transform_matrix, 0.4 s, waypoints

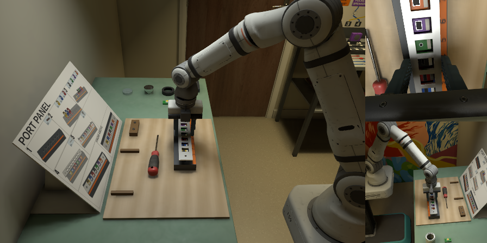R 466 -327 70, -1 0 -100, -100 2 1, 44. Base. Camera 529 409 674, -6 -80 -60, -100 5 3
matrix: -0.023 -1.000 -0.009 0.466 -1.000 0.023 0.000 -0.327 0.000 0.009 -1.000 0.070; gripper: 0.044
base: 0.000 0.000 0.000

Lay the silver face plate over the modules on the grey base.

matrix: -0.023 -1.000 -0.008 0.467 -1.000 0.023 -0.001 -0.327 0.001 0.008 -1.000 0.064; gripper: 0.034
